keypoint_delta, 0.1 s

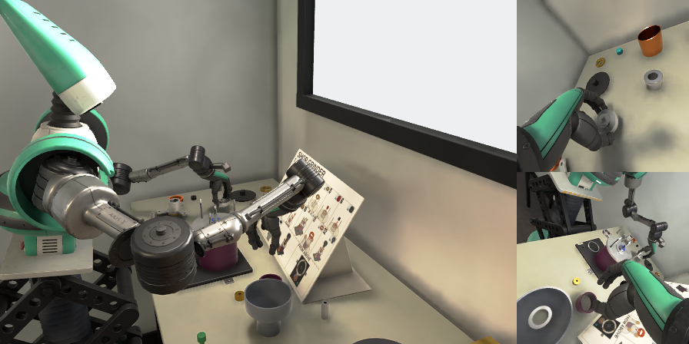R 3 493 823, 0 100 0, -73 0 68, 30, tips 15 24 124, 24 69 126, 7 69 126, -10 40 66, -21 39 60. L -148 601 1328, 1 100 0, -47 0 -88, 44, tips 15 -17 124, 23 -75 125, 6 -75 125, -10 -41 57, -22 -41 51. Base. Camera 651, -1 35 94, 100 2 0

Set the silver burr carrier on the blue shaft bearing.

R500500500503500497497500503t500500500i500500500m500500500r500500499l499500499 L502485476499500516499500481t501487498i499507499m500506498r500499499l501501501 B500500500
